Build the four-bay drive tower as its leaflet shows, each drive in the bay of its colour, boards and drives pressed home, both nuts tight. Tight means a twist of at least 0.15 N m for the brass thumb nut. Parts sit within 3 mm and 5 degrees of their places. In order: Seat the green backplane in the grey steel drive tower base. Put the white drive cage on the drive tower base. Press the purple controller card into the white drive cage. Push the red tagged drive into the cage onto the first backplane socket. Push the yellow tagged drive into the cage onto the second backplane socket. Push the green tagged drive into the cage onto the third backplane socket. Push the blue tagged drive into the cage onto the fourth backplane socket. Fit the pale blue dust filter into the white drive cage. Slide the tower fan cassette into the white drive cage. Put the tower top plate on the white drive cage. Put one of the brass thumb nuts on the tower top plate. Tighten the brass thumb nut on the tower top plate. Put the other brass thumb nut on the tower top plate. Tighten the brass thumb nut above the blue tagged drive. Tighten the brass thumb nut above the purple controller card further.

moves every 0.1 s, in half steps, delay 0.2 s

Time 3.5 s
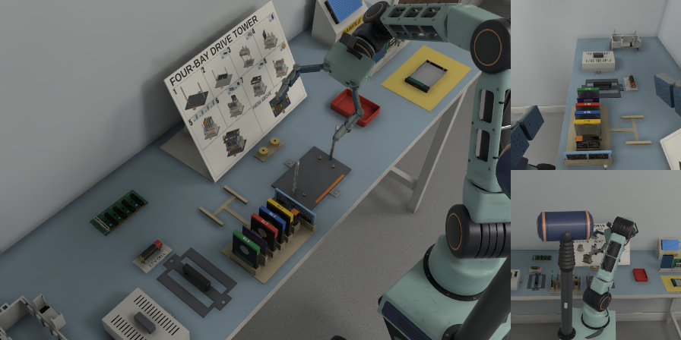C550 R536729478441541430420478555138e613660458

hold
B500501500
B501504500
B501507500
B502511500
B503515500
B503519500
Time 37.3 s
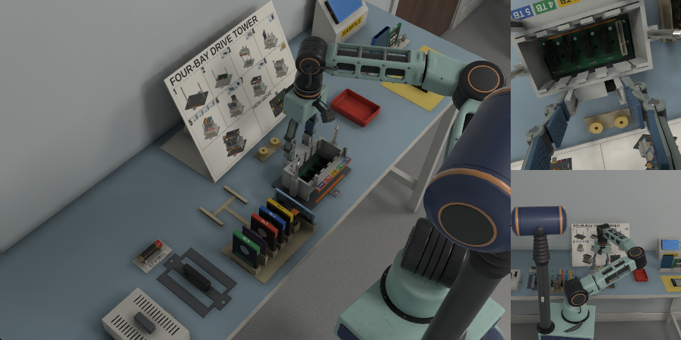C550 R538782509500600500436500423066e623709484

R503506500
R503502500501500499512
R501500501
hold
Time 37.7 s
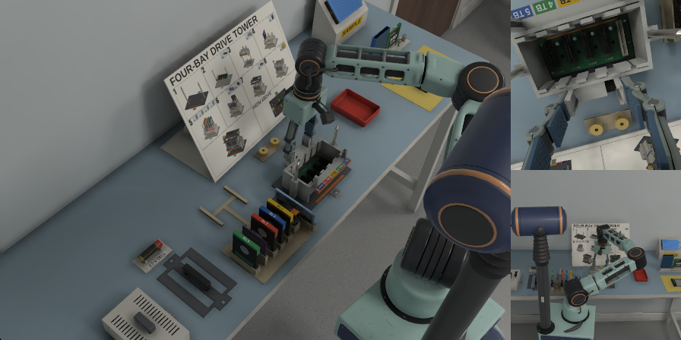C550 R538782509500600500436500423066e623709484

hold
R501498499500500500500
hold
R500500500
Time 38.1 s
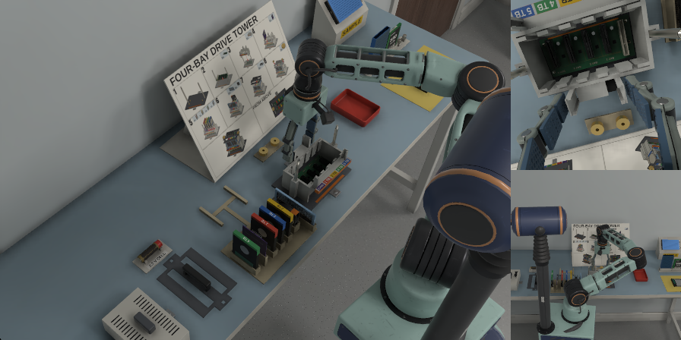C550 R539783509500600501436501423078e623709484

hold
hold
R500480500
R500458500
R499436499
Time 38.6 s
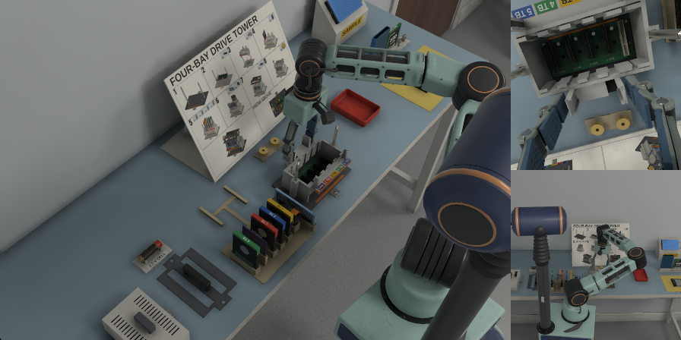C550 R539782509500600501436500423078e623709484

R499424499
R500422500
R500428500
R500444500
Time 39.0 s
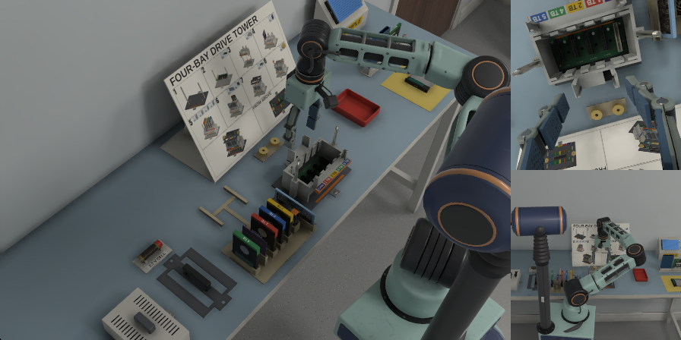C550 R539768509500600501436501423078e623703481

R499464499
R500482500
hold
hold
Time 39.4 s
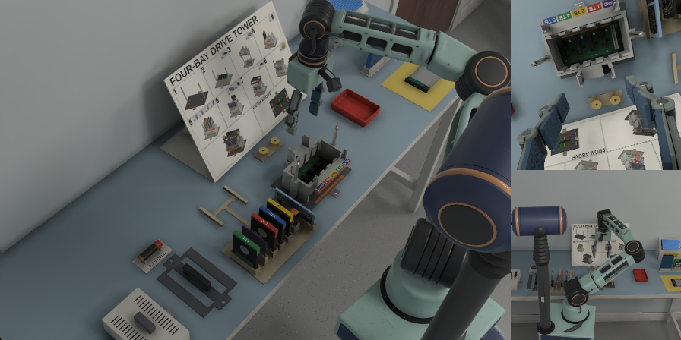C550 R539757509500600501436501423078e621698479

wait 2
B500498500
B499494500
B499490500
B499488500
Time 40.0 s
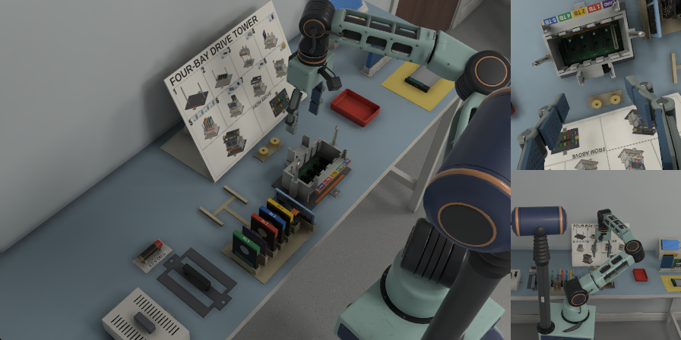C550 R539757509500600501436501423078e621697479

B498485500
B498482500
B498480500
B497478500
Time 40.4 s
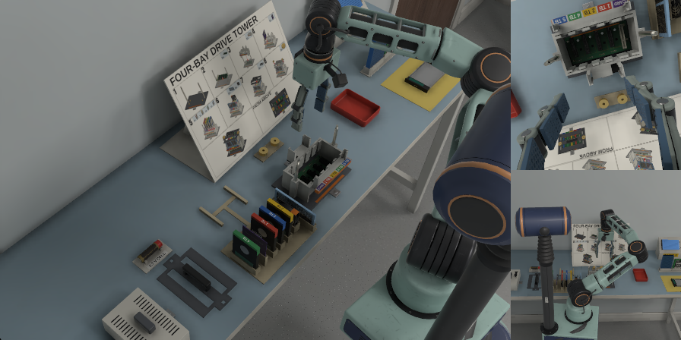C550 R543757512500600501436501423078e626697482

B497474500
B497472500
B497470500
B496469500
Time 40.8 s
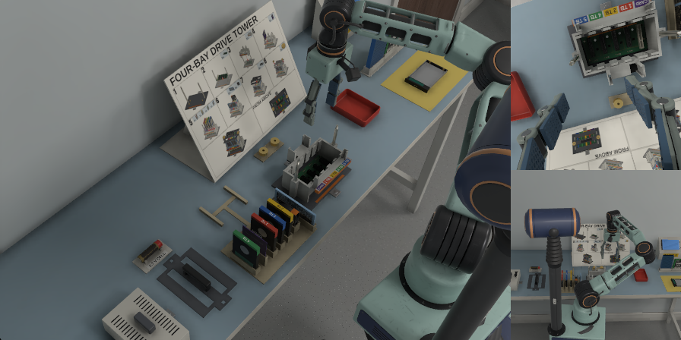C550 R551757517500600501436501423078e634697488

B496467500
B496465500
B496464501
B496463501
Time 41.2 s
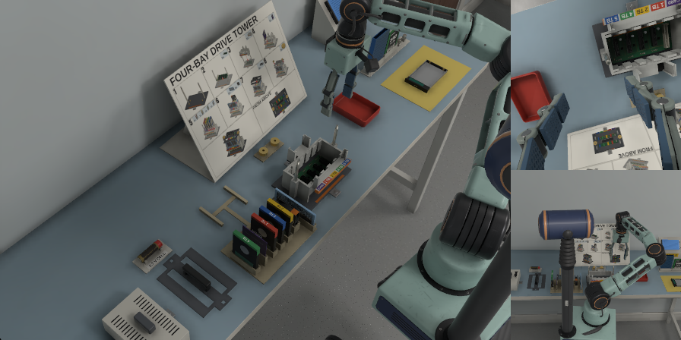C550 R562757526500600501436501423078e645697496

B496462500
B495461500
B495461500
B495461500
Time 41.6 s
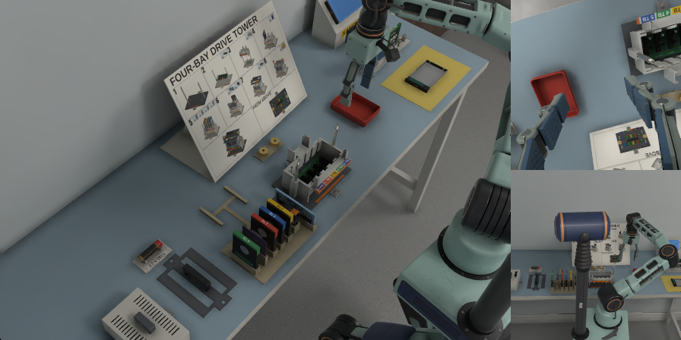C550 R575757535500600501436501423078e658697506

B496461500
B496461500
B496461500
B496463500
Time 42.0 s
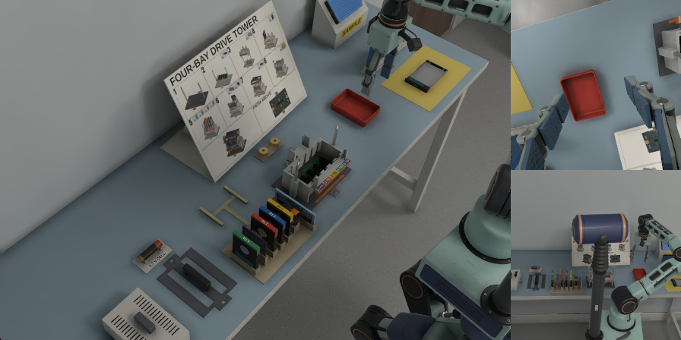C550 R589757545500600501436500423078e672697516

B496464500
B496465500
B496466500
B496468500
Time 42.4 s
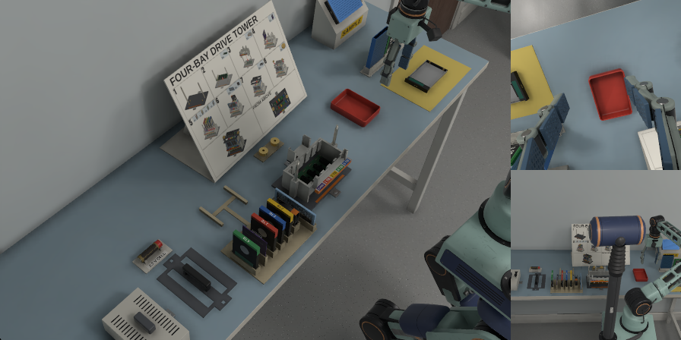C550 R603757555500600501436500423078e685697526

B496470500
B497472501
B497475501
B497477500
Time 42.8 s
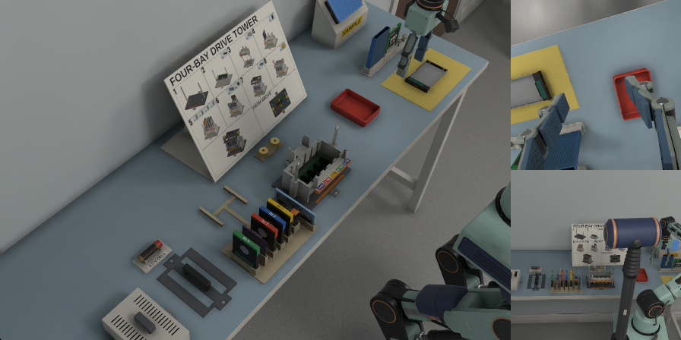C550 R615757564500600501436500423078e697697534

B497479500
B498482500
B499485500
B499488500
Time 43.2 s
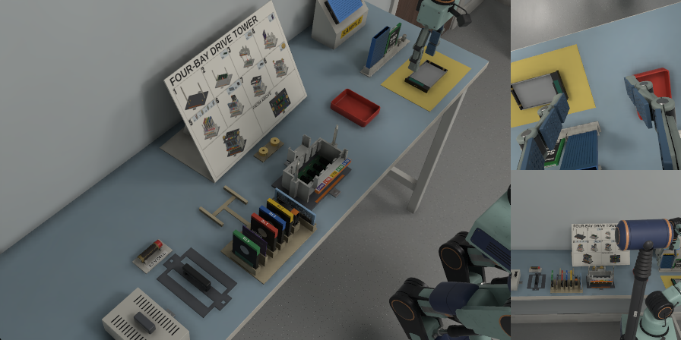C550 R623757569500600501436500423078e705697540

B499491500
B499494500
hold
hold
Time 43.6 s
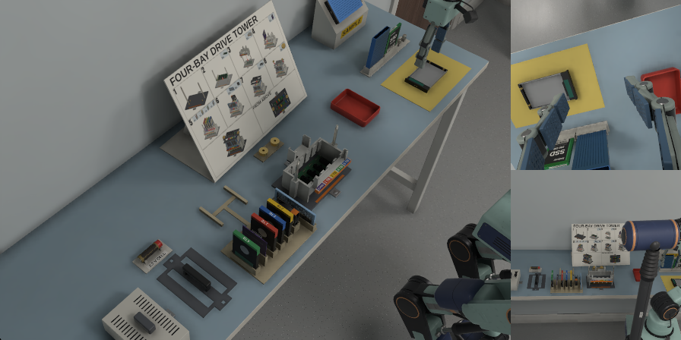C550 R627757573500600501436500423078e710697543

hold
R497500500
R487502498500502503500
R472502493498508504500
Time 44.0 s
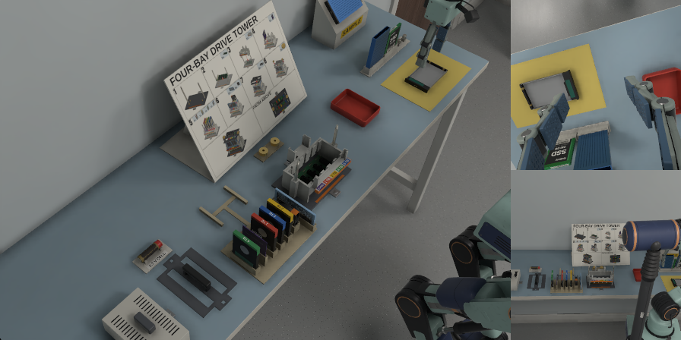C550 R628757573500600501436500423078e710697544

R454504488498512507500
R433506483500516508500
R415508475497520511500e454508518
R397506464494524514500e447512519
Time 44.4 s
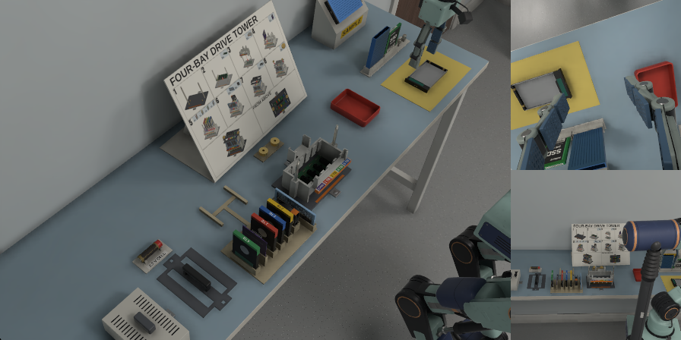C550 R622757572497600500432498427078e707697545

R383508452492530515500e437510517
R372506440489534518500e431508514
R363506427485536519500e423508511
R359506414481538518500e416508506
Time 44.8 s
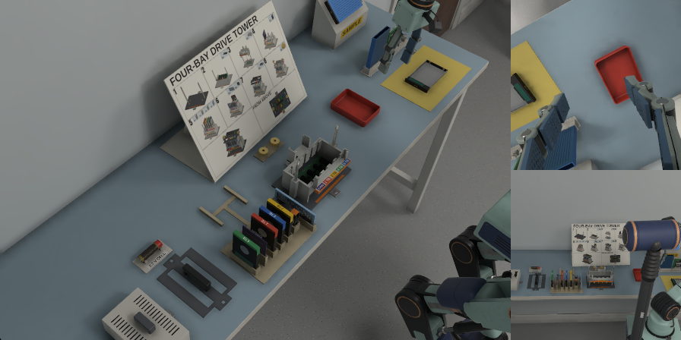C550 R600759564488599497420488441078e695699548

R355504397478540517500e411512503
R354502384474540516500e407512496
R360500371470542514500e407512490
R365498358466542510500e406512483
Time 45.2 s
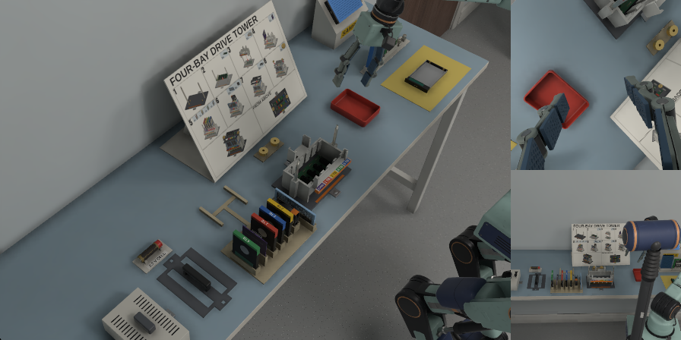C550 R569760545474596489409472469078e675701550

R374496347461540508500e405512476
R387494343462540505500e411512471
R401492338460538501500e415512466
R414492340460534498500e421510461
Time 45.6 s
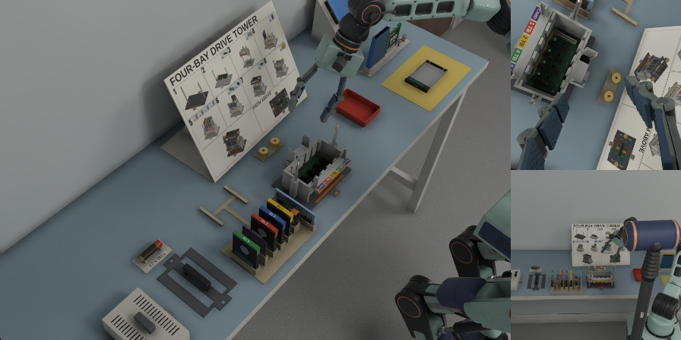C550 R541760514463590476407463506078e653703545

R428492344459532497500e428510460
R439490350462530494500e435512459
R452492362465526491500
R464494378469522493500
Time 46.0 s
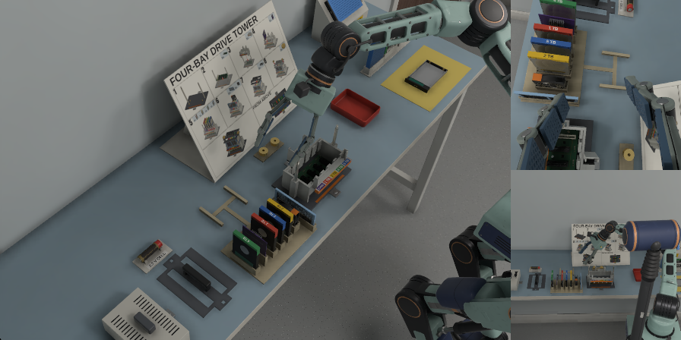C550 R522759480457581461413473540078e635705536

R474492391472518493500
R481492411478514493500
R486494431480512493500
R492496453487508495500
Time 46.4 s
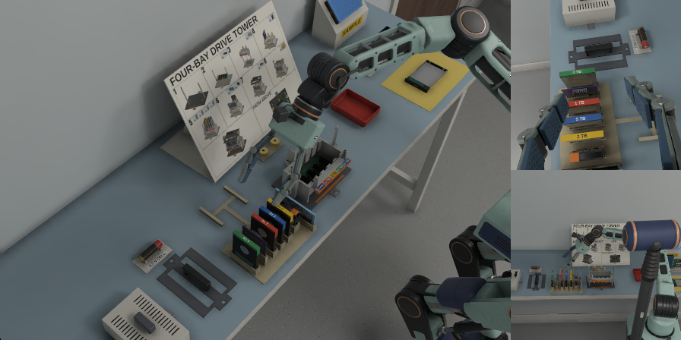C550 R513757452455574451420490559078e623706527

R497498473493504498500
hold
R500500500
R500500500
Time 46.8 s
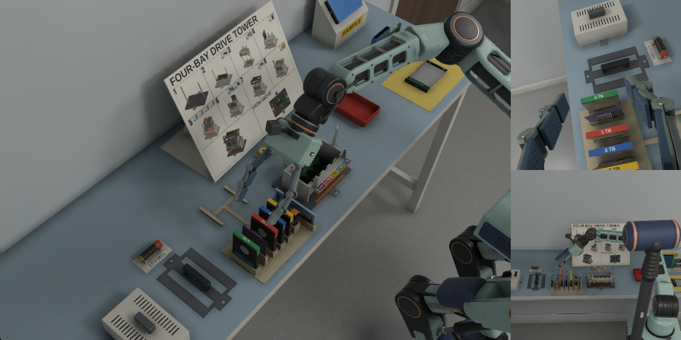C550 R511756440455571446423500564078e619707523

hold
R500504500500500500508
R500526500
R500550500
R500556500
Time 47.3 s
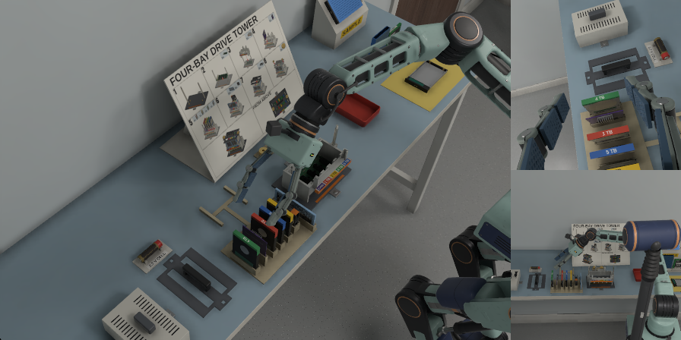C550 R511756440454571446424500564078e619707523

R500544500
R501524501
R501508501
hold
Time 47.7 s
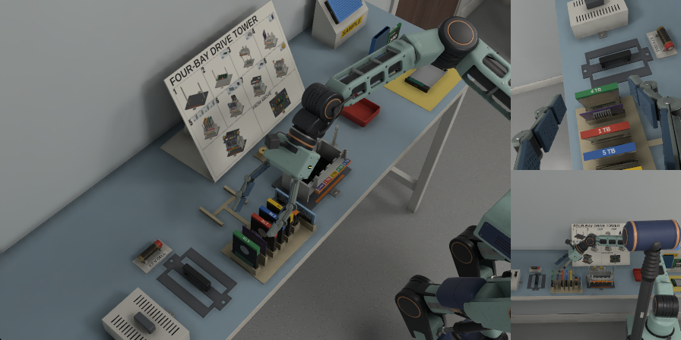C550 R511767440454571446424500564086e618711524

hold
R500518497
R500536494
R500542494
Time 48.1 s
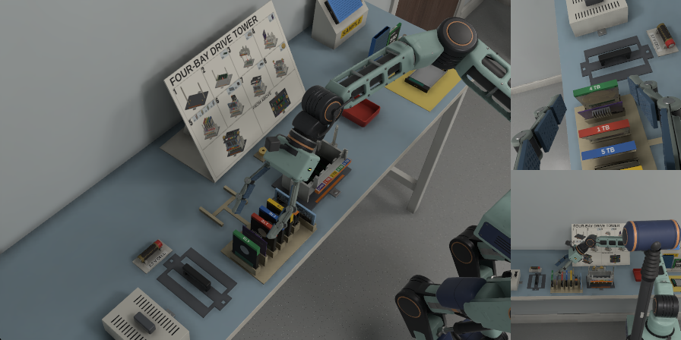C550 R512768440454571446424500564086e618711524

R501538499
R500530500
R500522500
R500512500
